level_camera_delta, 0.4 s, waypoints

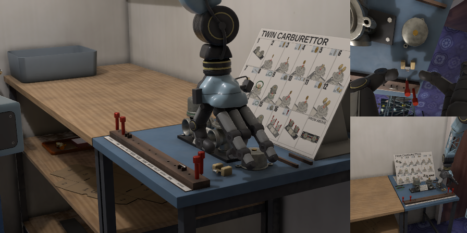R 88 385 1205, 3 100 -4, 60 -5 -80, 47, tips 0 -36 158, 30 125 157, 0 34 160, -30 123 158. Base. Camera 1232, -1 24 97, 100 3 0

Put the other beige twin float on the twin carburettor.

R502530504500501500501t500500500i500500500m500500500r500502498 B500500500
